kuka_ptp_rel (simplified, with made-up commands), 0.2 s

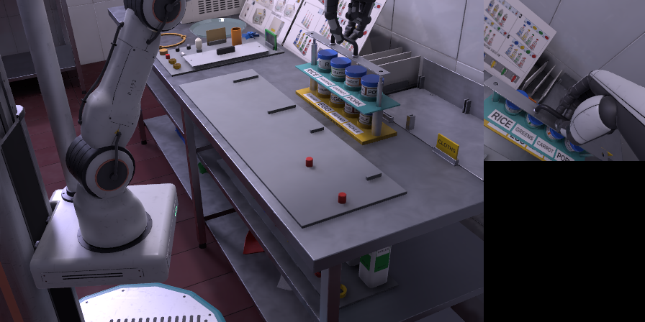R joints -35 24 64 -24 66 -6, 652 418 233, -1 1 -100, 91 42 -1, 6, tips 22 55 175, 33 83 177, 8 82 177, -14 61 79, -31 59 72. Torso joints 323. Camera 378 -976 722, -1 85 -53, 100 -2 -5

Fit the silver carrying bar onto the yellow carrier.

PTP_REL {A1 -0.06, A2 0.82, A3 -0.47, A4 0.06, A5 -0.43, A6 0.25}
GRIP(0.0)
